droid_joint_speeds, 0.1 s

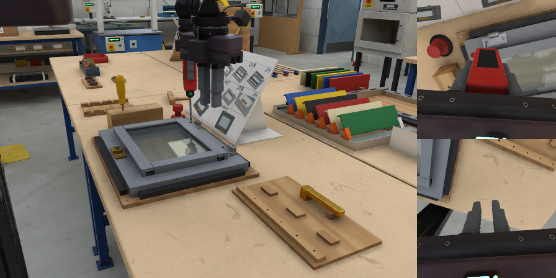R joints 107 65 -115 132 -77 -2 -50, 348 -241 267, 0 1 -100, 42 -91 0, 17. L joints 102 42 -124 92 -63 8 -58, 508 250 209, 0 0 -100, -30 -95 1, 42. Torso joints 931. Base. Camera 61 -838 452, 40 84 -37, 90 -43 0

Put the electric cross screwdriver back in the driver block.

[0.00, -0.01, 0.00, 0.00, 0.00, 0.00, 0.01, 0.85, 0.22, 0.14, 0.07, 0.19, -0.23, 0.04, 0.09, 0.71, 0.000, 0.000, 0.000, 0.00]
